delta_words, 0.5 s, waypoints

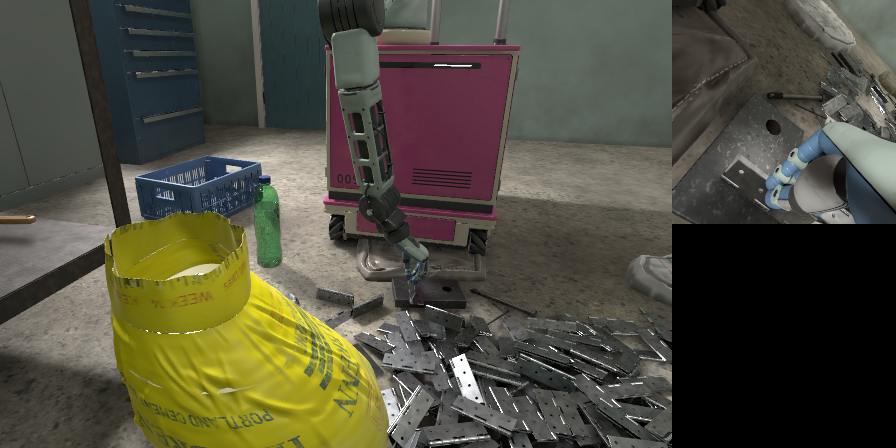R 194 526 947, -9 100 1, 98 9 -15, 0, tips 12 35 105, 18 44 106, 3 43 105, -10 48 103, -23 44 92. Camera 599, 0 38 93, 100 0 0

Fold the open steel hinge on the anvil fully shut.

R right 12 down 22 near 2 tipnear 1 tipright 4 open 1t500511495i499493498m500498499r500494500l500501500
